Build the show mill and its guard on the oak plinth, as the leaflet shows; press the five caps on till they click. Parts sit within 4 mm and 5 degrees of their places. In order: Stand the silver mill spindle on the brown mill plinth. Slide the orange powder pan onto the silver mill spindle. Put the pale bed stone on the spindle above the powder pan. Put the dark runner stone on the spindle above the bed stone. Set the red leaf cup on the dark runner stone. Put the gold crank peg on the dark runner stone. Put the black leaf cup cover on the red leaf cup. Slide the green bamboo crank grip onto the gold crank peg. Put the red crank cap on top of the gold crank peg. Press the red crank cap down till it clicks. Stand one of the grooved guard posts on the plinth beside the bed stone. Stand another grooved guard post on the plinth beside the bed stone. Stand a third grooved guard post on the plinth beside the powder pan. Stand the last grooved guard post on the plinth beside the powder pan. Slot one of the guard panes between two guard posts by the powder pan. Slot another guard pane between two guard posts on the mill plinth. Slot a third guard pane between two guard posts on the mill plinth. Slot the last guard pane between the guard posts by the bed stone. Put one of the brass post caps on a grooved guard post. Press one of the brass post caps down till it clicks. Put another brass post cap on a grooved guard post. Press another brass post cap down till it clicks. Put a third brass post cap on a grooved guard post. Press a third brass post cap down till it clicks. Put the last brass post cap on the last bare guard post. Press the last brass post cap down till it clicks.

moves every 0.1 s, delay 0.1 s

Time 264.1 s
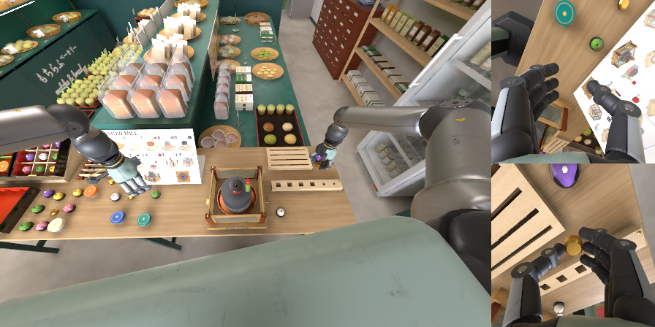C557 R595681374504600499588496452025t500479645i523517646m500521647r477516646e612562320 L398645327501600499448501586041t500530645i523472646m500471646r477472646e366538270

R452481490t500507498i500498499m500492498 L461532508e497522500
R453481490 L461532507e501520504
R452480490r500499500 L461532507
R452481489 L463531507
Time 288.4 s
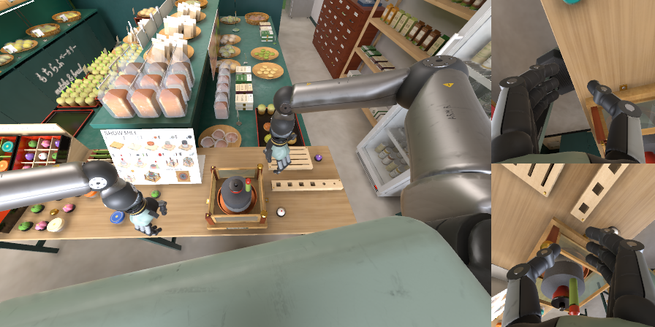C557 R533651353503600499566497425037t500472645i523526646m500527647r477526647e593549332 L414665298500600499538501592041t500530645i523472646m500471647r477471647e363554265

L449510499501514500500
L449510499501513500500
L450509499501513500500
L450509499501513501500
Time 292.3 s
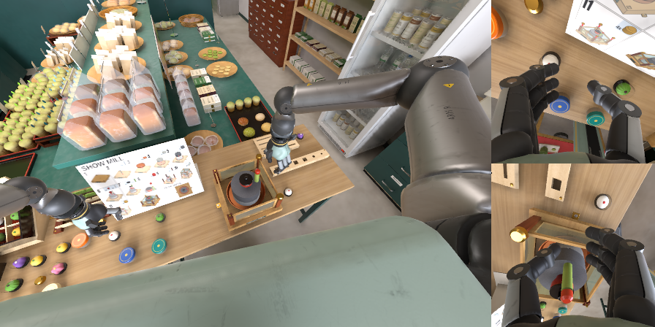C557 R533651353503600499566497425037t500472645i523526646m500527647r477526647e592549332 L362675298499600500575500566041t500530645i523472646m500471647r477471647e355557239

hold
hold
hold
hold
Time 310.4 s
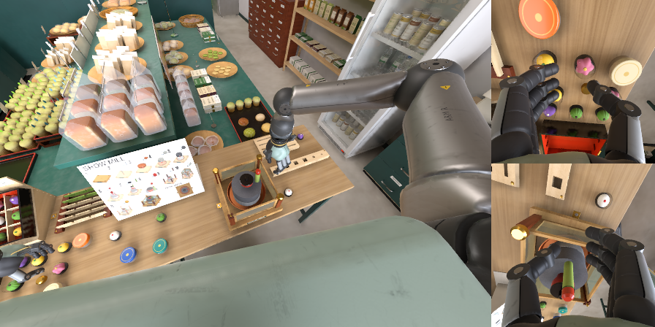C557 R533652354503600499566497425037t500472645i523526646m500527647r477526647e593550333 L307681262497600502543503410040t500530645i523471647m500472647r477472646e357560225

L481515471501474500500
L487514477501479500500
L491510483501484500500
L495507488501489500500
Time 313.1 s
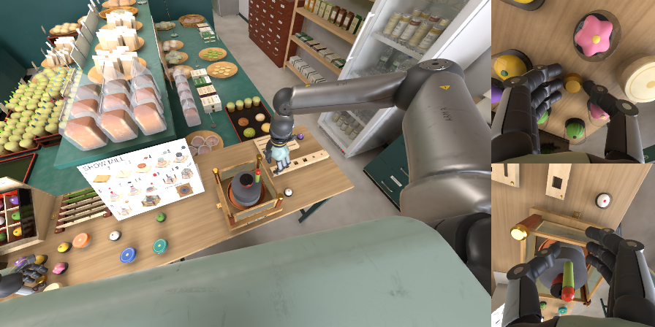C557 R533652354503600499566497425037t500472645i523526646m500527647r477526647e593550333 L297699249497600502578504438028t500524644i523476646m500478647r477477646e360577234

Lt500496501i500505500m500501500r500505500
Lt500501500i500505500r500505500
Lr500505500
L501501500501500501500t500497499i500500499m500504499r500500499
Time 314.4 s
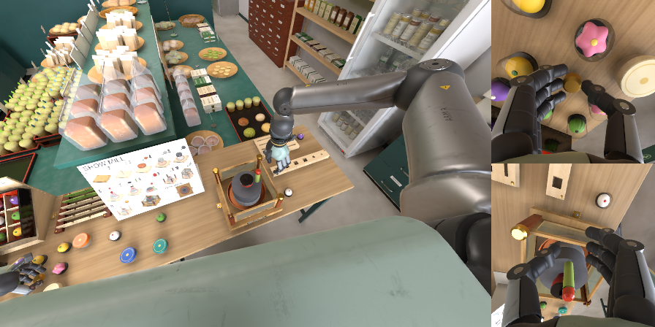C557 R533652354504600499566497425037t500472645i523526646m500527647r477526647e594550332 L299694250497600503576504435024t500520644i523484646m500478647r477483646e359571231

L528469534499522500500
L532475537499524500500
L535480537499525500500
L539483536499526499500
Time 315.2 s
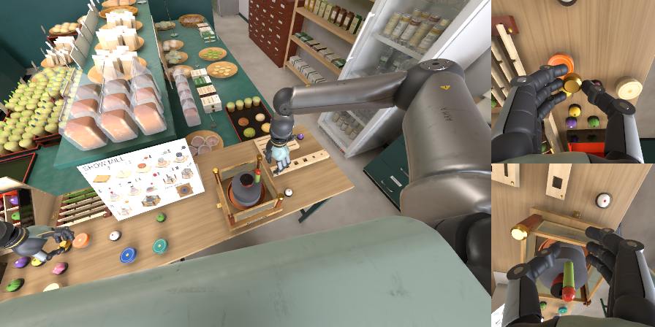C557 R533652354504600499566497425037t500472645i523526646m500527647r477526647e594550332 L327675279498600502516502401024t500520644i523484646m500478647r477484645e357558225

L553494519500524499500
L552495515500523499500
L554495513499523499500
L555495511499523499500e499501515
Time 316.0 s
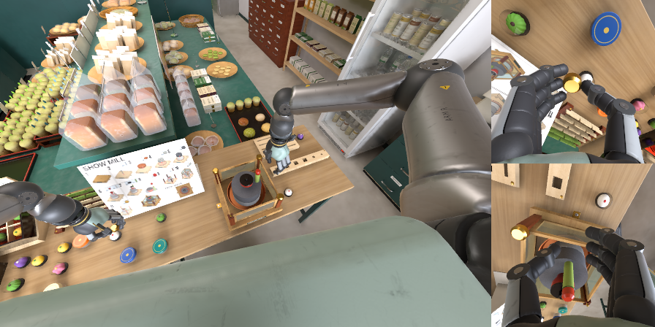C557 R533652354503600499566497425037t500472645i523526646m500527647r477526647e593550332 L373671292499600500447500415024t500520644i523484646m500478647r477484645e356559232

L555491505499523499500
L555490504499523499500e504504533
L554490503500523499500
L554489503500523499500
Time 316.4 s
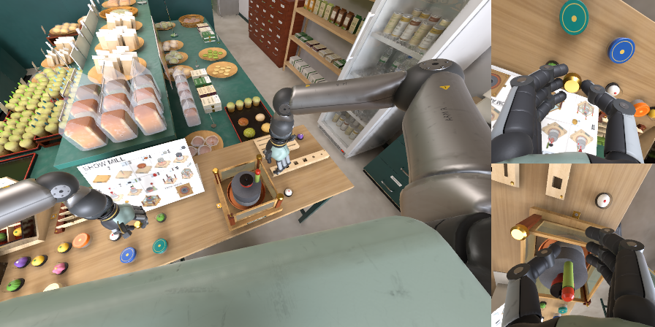C557 R533652354504600499566497425037t500472645i523526646m500527647r477526647e593550332 L397667295500600499421500439024t500520644i523484646m500478647r477484645e357561243

L555490502499523499500
L554490502500523499500
L555490503500523499500e521504551
L554490503500522499500e528493558
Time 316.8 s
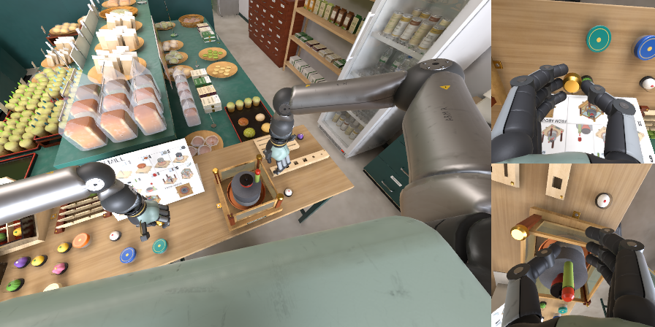C557 R533652353503600499566497425037t500472645i523526646m500527647r477526647e593550332 L420663296501600499405501470024t500520644i523484646m500478647r477484645e362565261

L554491503500523499500e535486561
L554491503500523499500e540486558
L554492503500523499500e546485555
L554493503500523499500e549489549
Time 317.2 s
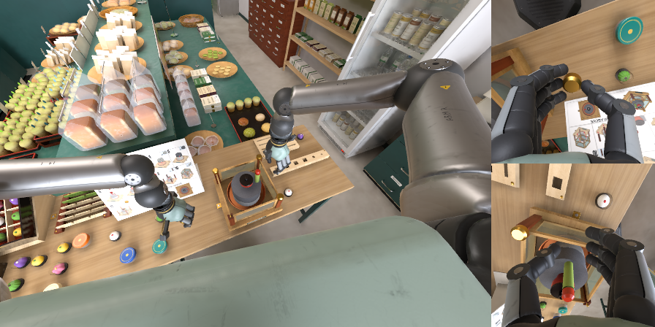C557 R532652353503600499566497425037t500472645i523526646m500527647r477526647e593550332 L444660298502600499400502504024t500520644i523484646m500478647r477484645e377560286

L553494503500522499500
L552494503500521499500
L548496502500520499500e547498528
L542497502500518498500e545489522
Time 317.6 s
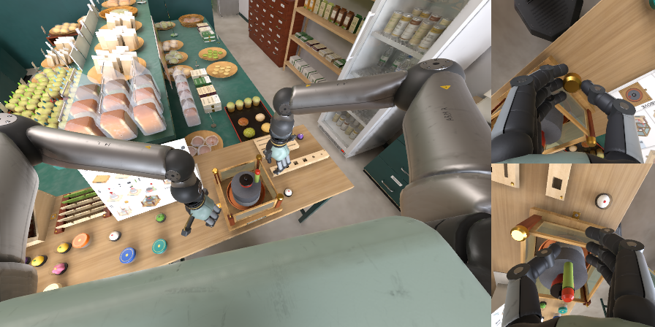C557 R532652353503600499566497425037t500472645i523526646m500527647r477526647e593550332 L467657300502600498407503537024t500520644i523484646m500478647r477484645e399558305

L535498502500515498500e538489516
L527499501500512499500e530494511
L519499501500508499500e520501506
L513499500500506499500e511503503
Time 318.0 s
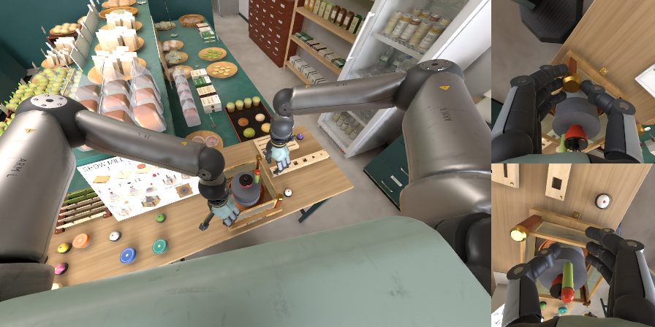C557 R532652353503600499566497425037t500472645i523526646m500527647r477526647e592550332 L483657301502600497419504558024t500520644i523484646m500478647r477484645e416554313

L506499499e506502501
Le501500500
hold
hold
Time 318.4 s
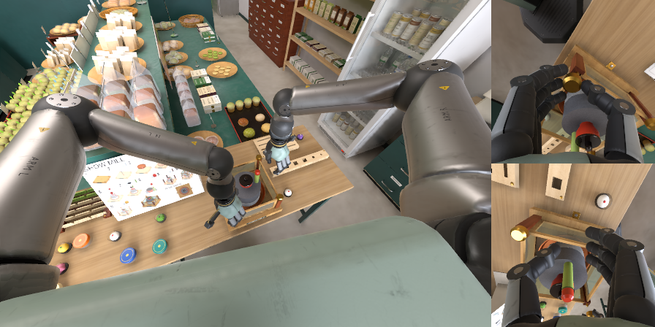C557 R532652353503600499566497425037t500472645i523526646m500527647r477526647e592550332 L487657301503600496422504562024t500520644i523484646m500478647r477484645e419555314

hold
hold
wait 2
L498500499
hold
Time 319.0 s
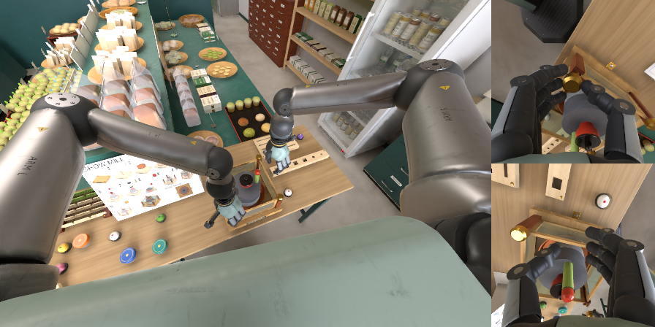C557 R532652353503600499566497425037t500472645i523526646m500527647r477526647e592550332 L487657301503600497422505562024t500520644i523484646m500478647r477484645e419555313

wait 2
L499500499
L498503499
L498504500
L498504500
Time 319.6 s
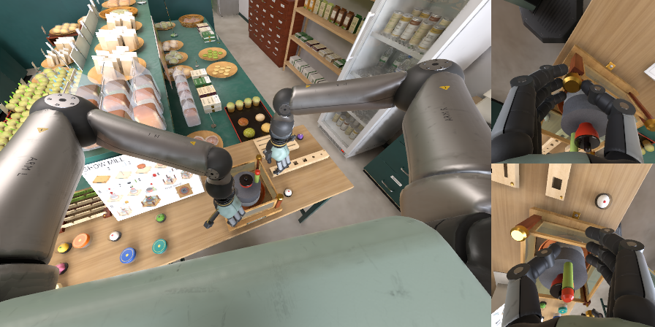C557 R532652353503600499566497425037t500472645i523526646m500527647r477526647e592550332 L486658302503600497422505562024t500520644i523484646m500478647r477484645e419556313

L498505500
L498505500
L498504500
L498504499
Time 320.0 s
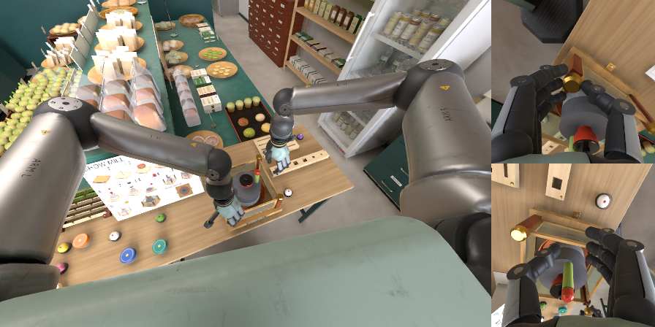C557 R532652353503600499566497425037t500472645i523526646m500527647r477526647e592550332 L486660302503600496422505562024t500520644i523484646m500478647r477484645e418557313

L499503499
L500503499
L500503499
L499503499t500496499i500501500m500509498
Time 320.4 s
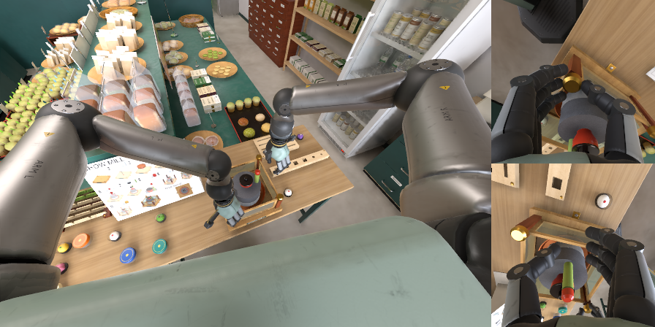C557 R532652353503600499566497425037t500472645i523526646m500527647r477526647e593550332 L486662302503600496422505562024t500520644i523484646m500478647r477484645e418559313

L499503499
L499503498
L500503498
hold
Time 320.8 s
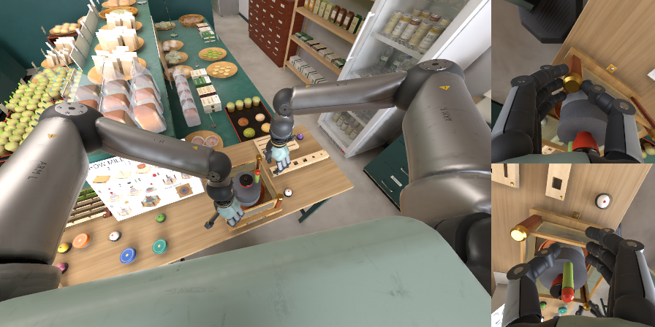C557 R532652353503600499566497425037t500472645i523526646m500527647r477526647e592550332 L486664302503600496422505562024t500521644i523485646m500479647r477484645e418560313

L499499499
hold
hold
hold
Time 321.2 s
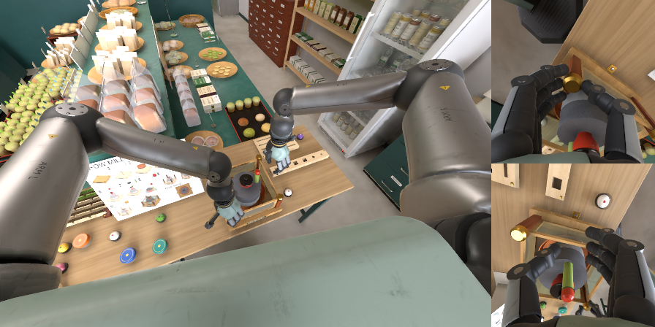C557 R532652353503600499566497425037t500472645i523526646m500527647r477526647e592550332 L486664303503600497422505562024t500521644i523485646m500479647r477484645e418560313

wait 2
Lm500507498r500501500
Lt500498500m500503499
Lt500501500m500499500r500499500
Li500499500
Lt500501500i500498500m500499500r500498500
Lt500501500r500498500
Lt500503500i500497500m500498500r500497500
Lt500506500i500493501m500496500r500493501
Li500492500
Lt500503501i500493501m500498500r500494501
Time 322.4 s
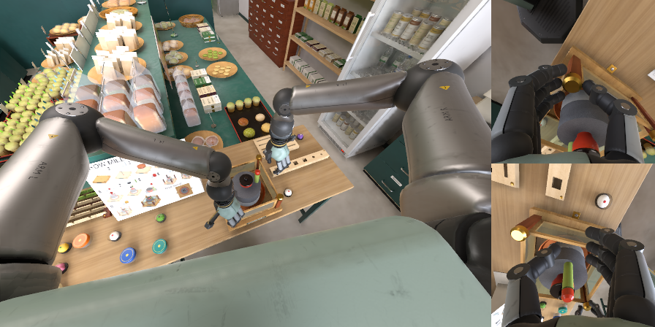C557 R532652353503600499566497425037t500472645i523526646m500527647r477526647e592550332 L486664303503600497422505562031t500524645i523482646m500476647r477481646e418560313

Lt500501500m500500499
Lt500501500
Li500498500
L500494498i500499500r500499500
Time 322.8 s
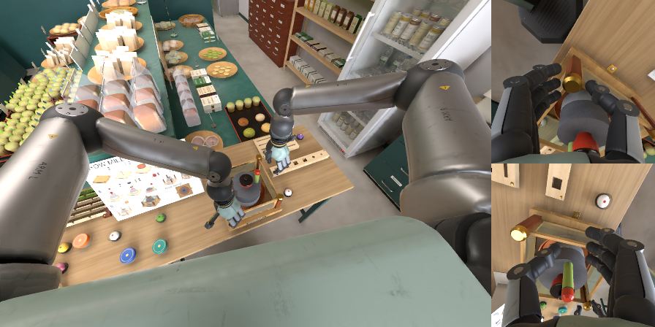C557 R532652353503600499566497425037t500472645i523526646m500527647r477526647e592550332 L486664302503600496422505562035t500527645i523475647m500474647r477475647e418560313

L501488497
L504487494
L509490491
L511495490
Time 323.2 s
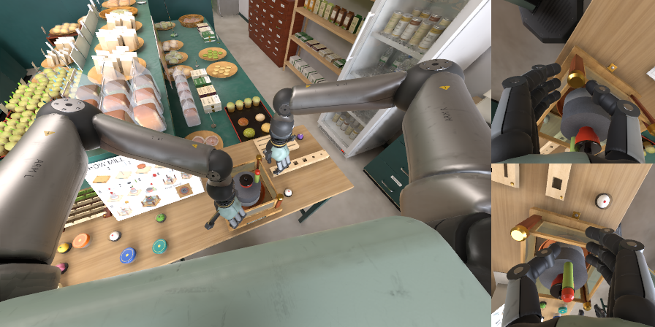C557 R532652353503600499566497425037t500472645i523526646m500527647r477526647e593550332 L487660301503600497422505562036t500528645i523474647m500474646r477474647e419558313

L511500490
L507505492
L502509496
L499512498500500500500
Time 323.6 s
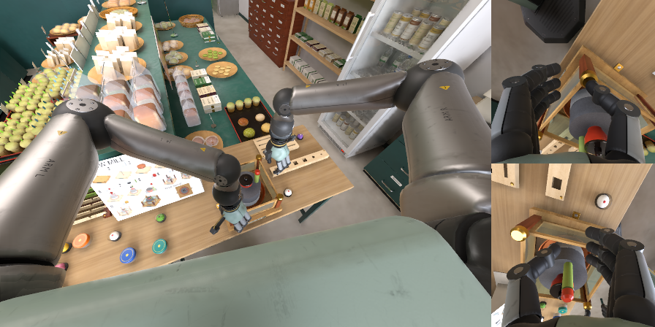C557 R532652353503600499566497425037t500472645i523526646m500527647r477526647e592550332 L491660298503600497422504562036t500528644i523474647m500474646r477474647e424559315

L499515497t500500501
L500516497
L500517496t500503503
L500517496t500504504
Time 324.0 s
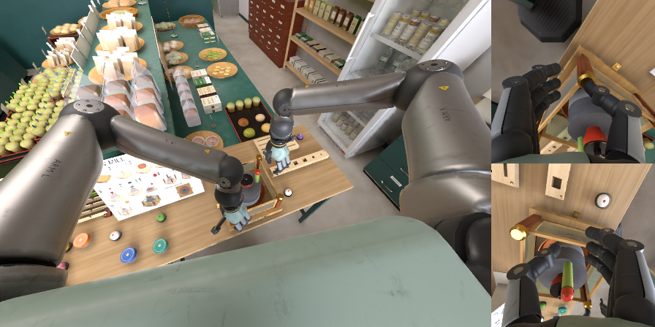C557 R532652354503600499566497425037t500472645i523526646m500527647r477526647e592550333 L491661299501600500422501562032t500524642i523474647m500474646r477474647e426560316

L501516496t500505505
L501511496t500506506
L501505495t500507506
L500499496t500508506
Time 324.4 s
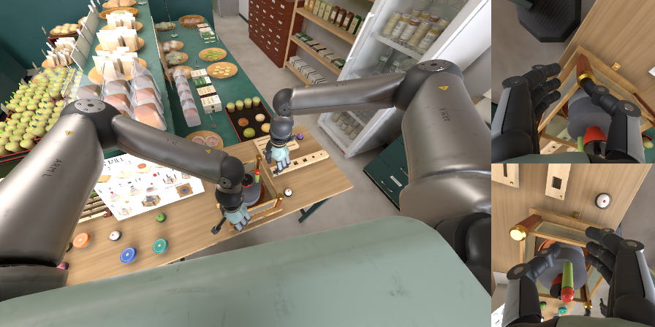C557 R532652354503600499566497425037t500472645i523526646m500527647r477526647e592550333 L491661299500600500422500562033t500525643i523474647m500474646r477474647e427559316

L499495497t500507505
L499495497
Lt500501501
Lt500497498
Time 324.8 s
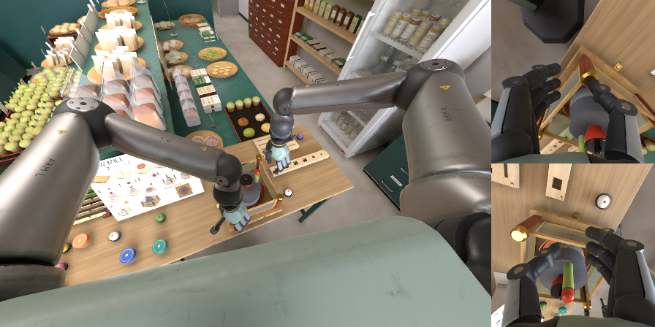C557 R532652353503600499566497425037t500472645i523526646m500527647r477526647e592550332 L491659298502600497422503562040t500532648i523474647m500474646r477474647e425558314

Lt500496497
hold
Lt500496498i500502500m500502500r500502500
R507499499500504500500t500496500i500504500m500503500r500504500 L498492500t500501499i500498500m500498500r500498500
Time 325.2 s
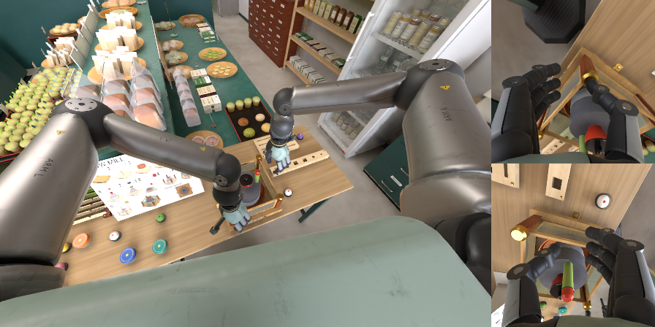C557 R532652353503600499566497425037t500472645i523526646m500527647r477526647e592550332 L491659298503600497422504562036t500528646i523474647m500474646r477474647e424558315

R520497498501511500500t500493500i500507500m500507500r500507500 L495481500500501500500t500505499i500494500m500495500r500494500
R531495498501516500500t500490500i500510500m500510500r500510500 L486478501500502500500t500509499i500490500m500491500r500490500
R535495498501518501500t500490500i500510500m500509500r500509500 L475483502501504500500t500511500i500489500m500489500r500489500e473482494
R536495498501519501500i500507500 L463489505501506500500e462482488
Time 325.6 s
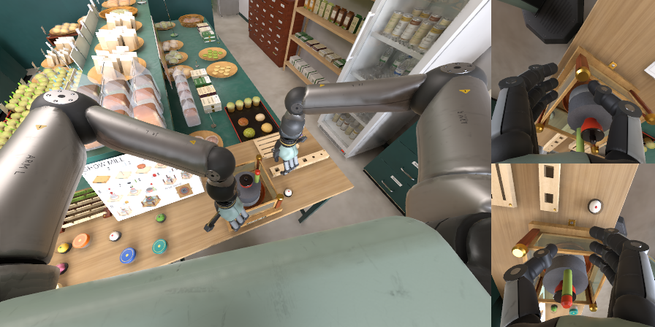C557 R542651353503600499552498415050t500466645i523533647m500533647r477533647e600550328 L487652299503600497423504564046t500533645i523468647m500469646r477468647e420554314

R537495498501520500500 L453494507501507501500e455488483
R535495498500519500500 L449496507501507500500t500503500e452491477
R536494499500519500500r500501500 L447496508501507500500
R536494499501519500500 L448496507501507501500
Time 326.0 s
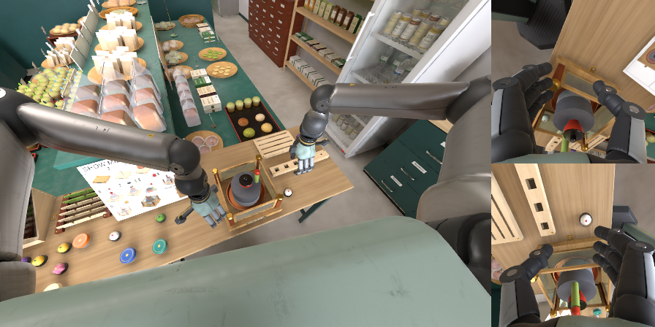C557 R559649353501600499525499403059t500461645i523538647m500537647r477537647e613550319 L467649302502600498430503572058t500539645i523463647m500463646r477463647e401548306

R537495498501519500500 L449496507501508501500
R534496498501518501500 L450497507501508501500
R529496499500515501500 L451498507501507501500
R522496499500512500500 L455498507501507500500
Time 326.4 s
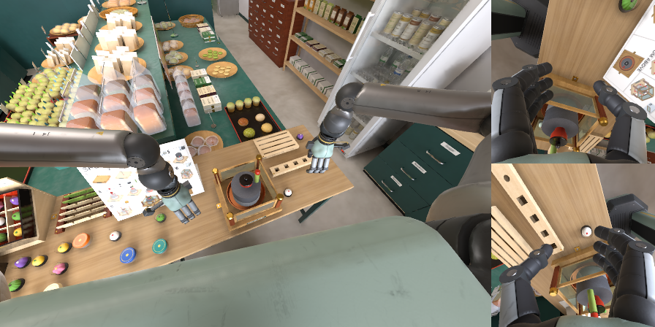C557 R574647353500600500497500400059t500461645i523538647m500537647r477538647e624550309 L444648306501600499439501579059t500539645i523463647m500463646r477463647e381545292

R514497499500508499500 L460498507500506500500e477495471
R508498499500504499500 L466498506500505501500e484496478
L474498504501504501500e489498483
L481499502501503501500e491498487
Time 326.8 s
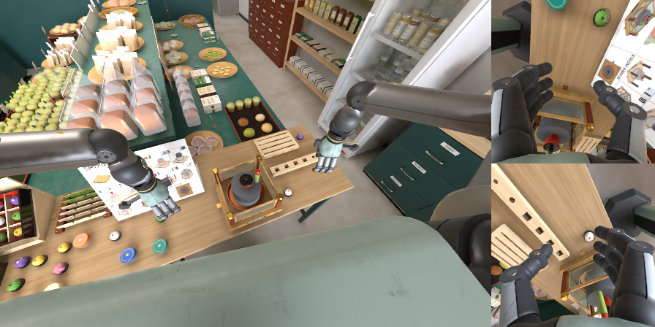C557 R580646353500600500487500401059t500461645i523538647m500537647r477538647e628550305 L428647309501600500446501584059t500540645i523463647m500463646r477463647e371543278

L487499501
L492499500500501500500
hold
hold
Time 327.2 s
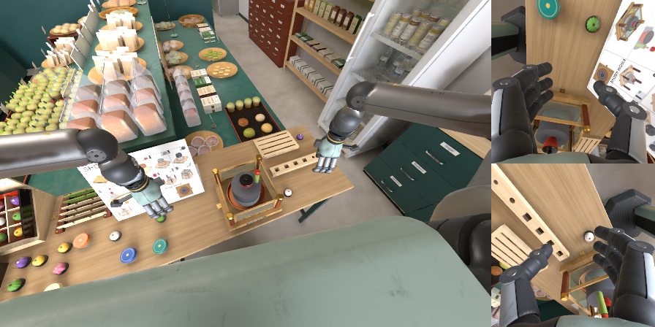C557 R580647353501600500487500401059t500461645i523538647m500537647r477538647e628550305 L423647310501600500448500586059t500540645i523463647m500463646r477463647e367543274

hold
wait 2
R498499499 L501500499
hold
hold
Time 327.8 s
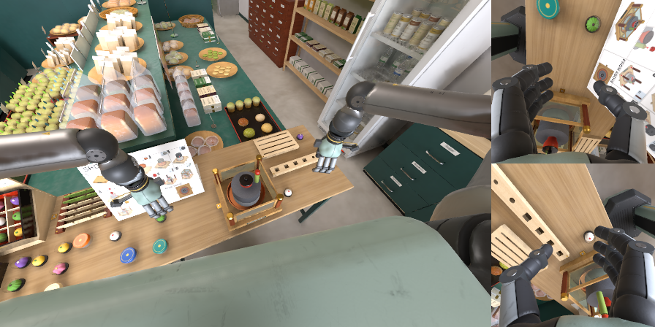C557 R580647353501600500487500401059t500461645i523538647m500537647r477538647e628550305 L423647310500600500448500586059t500540645i523463647m500463646r477463647e367543274

hold
hold
hold
hold
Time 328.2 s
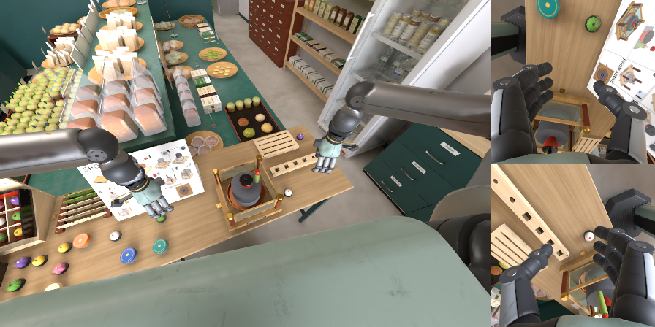C557 R580647353501600500487500401059t500461645i523538647m500537647r477538647e628550305 L423647310500600500448500586059t500540645i523463647m500463646r477463647e368543274

hold
hold
hold
hold
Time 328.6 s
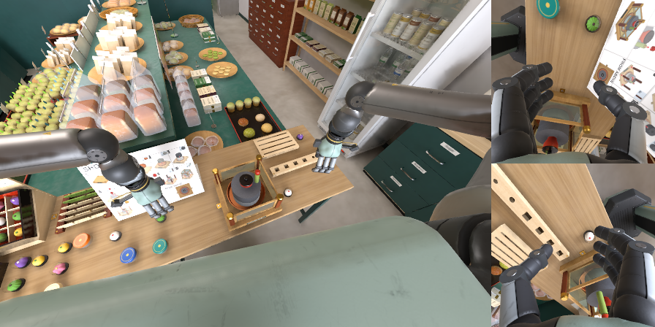C557 R580647353501600500487500401059t500461645i523538647m500537647r477538647e628550305 L423647310500600500448500586059t500540645i523463647m500463646r477463647e368543274

done
